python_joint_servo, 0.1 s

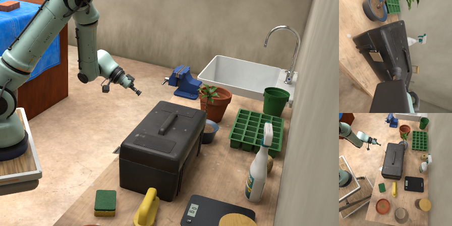R joints 7 31 34 138 -107 73 69, 772 -11 224, 64 -62 -46, 31 -34 89, 40. Camera 224 -1279 841, 43 79 -45, 90 -42 11
arm.servo_j([0.128, 0.533, 0.591, 2.401, -1.866, 1.269, 1.208])
arm.gripper.move(0.040)

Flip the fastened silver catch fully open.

arm.servo_j([0.034, 0.655, 0.498, 2.388, -1.961, 1.436, 1.142])
